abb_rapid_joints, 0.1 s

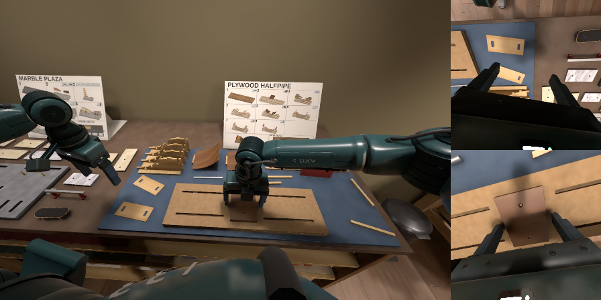R joints 88 8 -105 94 -93 74 75, 395 36 913, 0 0 -100, 20 -98 0, 96. L joints 95 98 -94 120 90 -91 19, 314 440 1011, 0 -1 -100, 6 100 0, 98. Torso joints 441. Base. Head 15 41. Camera 110 21 1377, 73 19 -66, 25 -97 0
T_ROB_R: MoveAbsJ [88.4,7.8,-105.5,94.1,-92.8,74.3,75.4], vmax, fine, tool0;
T_ROB_R: g_MoveTo 96.1;
T_ROB_L: MoveAbsJ [95.5,97.6,-94.5,120.4,90.1,-91.0,19.3], vmax, fine, tool0;
T_ROB_L: g_MoveTo 97.7;
Set_torso [441.4];
Set_base [0.0,0.0,0.0];
Set_head [14.6,41.5];

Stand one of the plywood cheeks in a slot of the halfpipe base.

T_ROB_R: MoveAbsJ [90.5,11.1,-104.2,97.0,-91.2,75.7,74.5], vmax, fine, tool0;
T_ROB_L: MoveAbsJ [94.3,92.0,-94.6,117.9,90.0,-89.6,11.4], vmax, fine, tool0;
T_ROB_L: g_MoveTo 57.6;
Set_base [-0.1,0.0,0.0];
